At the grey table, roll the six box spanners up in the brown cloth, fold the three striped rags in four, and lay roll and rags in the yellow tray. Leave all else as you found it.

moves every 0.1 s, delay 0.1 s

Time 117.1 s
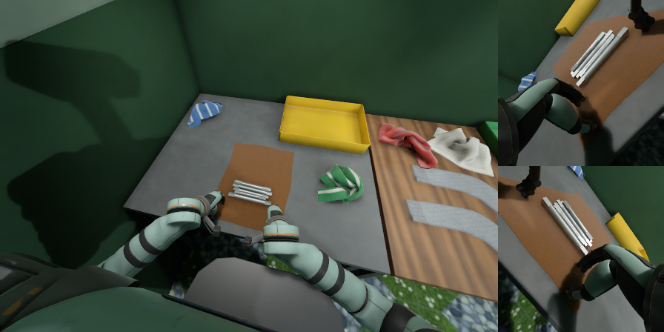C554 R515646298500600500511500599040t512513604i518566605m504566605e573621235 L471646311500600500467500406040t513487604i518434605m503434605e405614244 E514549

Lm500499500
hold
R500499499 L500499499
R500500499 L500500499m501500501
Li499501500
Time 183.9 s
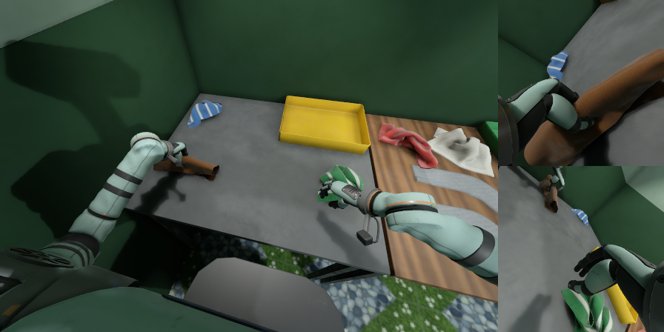C554 R557620305491598515450483585018t513524604i518555605m503554605e628580229 L438636355500600500482500402008t511481604i519460605m502461606e402606267 E514549

L500497499497500501500
L500496500495500501500
L501496499493500501500
L501496499491500501500
L500496500490500502500
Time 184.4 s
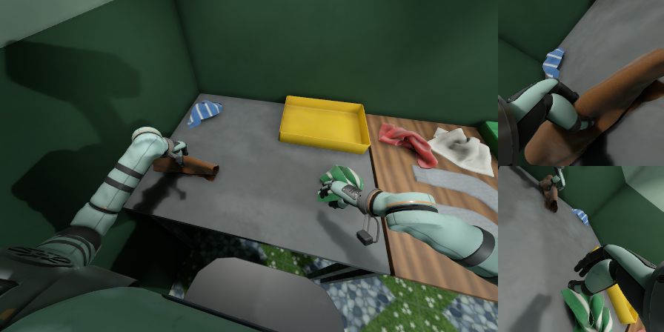C554 R557620305491598515450483585018t513524604i518555605m503554605e628580229 L438635355499600490482490402008t511481604i519460605m502461606e402604270 E514549

L500496500490500502500
L500496500491500502500
L500497501491500502500
L500498501490500502500
L501498501490500502500
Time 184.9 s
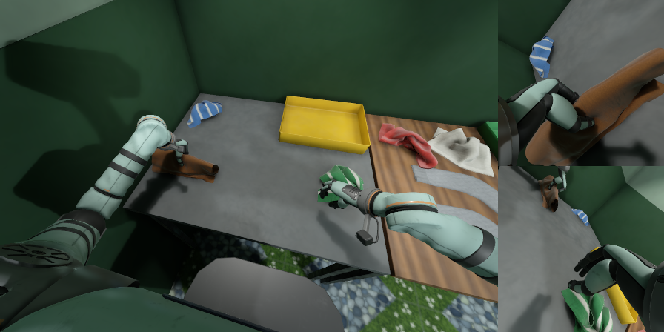C554 R557620305491598515450482585018t513524604i518555605m503554605e628580229 L438635355495596472483472406008t511481604i519460605m502462606e404600279 E514549

L501498502490500502500
L501498502490500501500
L501499502490500501500
L501499502491500502500
L501499502491500502500e513496516
